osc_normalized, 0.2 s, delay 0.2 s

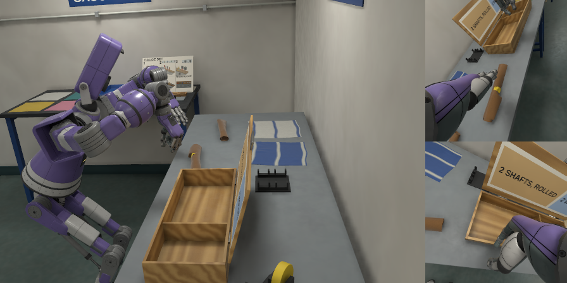R 481 -191 1073, -40 14 -91, 85 -32 -42, 14, tips 15 26 124, 15 67 125, 6 43 74, -10 40 66. L 392 219 1043, -16 13 -98, -75 63 20, 30, tips 55 -104 74, 27 -143 97, 5 -153 102, -18 -145 97. Base. Camera 829 -1542 1628, -12 92 -37, 99 10 -6

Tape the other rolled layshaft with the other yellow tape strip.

[0.000, 0.000, 0.000, 0.000, 0.000, 0.000, 0.70, 0.000, 0.000, 0.000, 0.000, 0.000, 0.000, 0.000, 0.000, 0.000, 0.000, 0.000, 0.000, 0.000, 0.000, 0.000, 0.000, 0.000, 0.000, 0.39, 0.000, 0.000, 0.000, 0.000, 0.000, 0.000, 0.000, 0.000, 0.000, 0.000, 0.000, 0.000, 0.048, -0.155, 0.000]
